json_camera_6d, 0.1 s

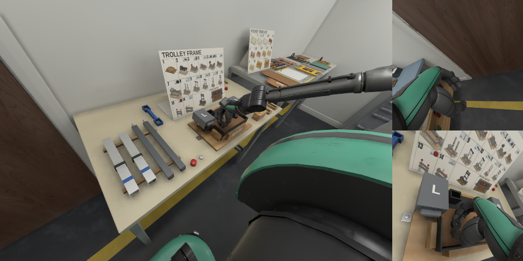R 120 -33 601, -16 71 69, -25 -71 66, 17, tips 15 32 123, 24 63 125, 6 65 125, -10 42 57, -22 42 51. L -601 265 -18, -16 70 69, 91 37 -17, 31, tips 15 -24 125, 24 -70 125, 6 -70 125, -10 -40 66, -21 -39 60. Base. Head -42 34. Camera 1199, 16 -70 -69
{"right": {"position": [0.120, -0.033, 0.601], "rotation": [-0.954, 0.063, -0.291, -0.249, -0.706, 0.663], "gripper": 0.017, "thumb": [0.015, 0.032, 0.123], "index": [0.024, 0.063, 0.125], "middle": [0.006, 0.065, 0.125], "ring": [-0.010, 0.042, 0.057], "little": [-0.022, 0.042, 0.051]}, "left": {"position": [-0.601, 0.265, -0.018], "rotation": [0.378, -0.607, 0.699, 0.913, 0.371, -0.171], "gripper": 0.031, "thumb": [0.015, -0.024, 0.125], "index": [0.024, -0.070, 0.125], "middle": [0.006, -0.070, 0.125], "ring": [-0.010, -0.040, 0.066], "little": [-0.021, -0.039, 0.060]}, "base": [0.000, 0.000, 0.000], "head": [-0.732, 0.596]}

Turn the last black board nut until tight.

{"right": {"position": [0.118, -0.033, 0.601], "rotation": [-0.963, -0.265, 0.040, 0.211, -0.659, 0.722], "gripper": 0.002, "thumb": [0.017, 0.045, 0.119], "index": [0.022, 0.056, 0.122], "middle": [0.006, 0.057, 0.122], "ring": [-0.011, 0.042, 0.057], "little": [-0.022, 0.042, 0.051]}, "left": {"position": [-0.601, 0.265, -0.018], "rotation": [0.378, -0.607, 0.699, 0.913, 0.371, -0.171], "gripper": 0.031, "thumb": [0.015, -0.023, 0.125], "index": [0.024, -0.070, 0.125], "middle": [0.006, -0.070, 0.125], "ring": [-0.009, -0.040, 0.066], "little": [-0.021, -0.039, 0.060]}, "base": [0.000, 0.000, 0.000], "head": [-0.732, 0.596]}
